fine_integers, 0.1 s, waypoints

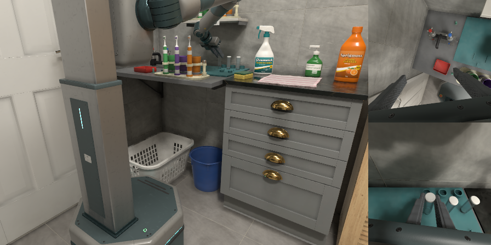R 797 -94 967, 78 -13 -61, -17 -99 0, 26. L 497 263 1334, 7 31 -95, 42 -87 -25, 128. Base. Camera -654 -836 1093, 76 55 -35, 58 -81 -1
79690,-9355,96714,27496,-2295,13456,2550,49718,26307,133440,-27769,-5990,-2007,12800,0,0,0

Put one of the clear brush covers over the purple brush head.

78589,-8904,98845,27492,-2302,13454,2246,49703,26338,133445,-27771,-5991,-2008,12800,-58,-2,-6
